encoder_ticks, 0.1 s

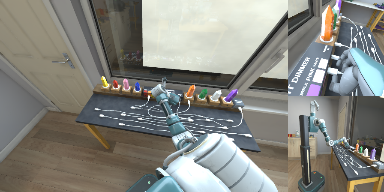R joints 11 22 15 88 -29 -105 124, 414 -532 59, 24 -37 -90, -80 -61 3, 13, tips 16 27 106, 17 68 109, 6 44 66, -10 41 58, -22 40 53. Torso joints 774. Base. Head -35 48. Camera 117 -50 693, 55 -38 -75, -57 -82 0
2168,2297,2214,3047,1717,848,3457,13,16,27,106,17,68,109,6,44,66,-10,41,58,-22,40,53,774,0,0,2048,1651,2595

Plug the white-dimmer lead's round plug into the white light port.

2164,2300,2218,3079,1716,823,3440,14,17,26,106,17,67,108,6,44,72,-10,40,63,-22,39,56,774,0,0,2048,1651,2594
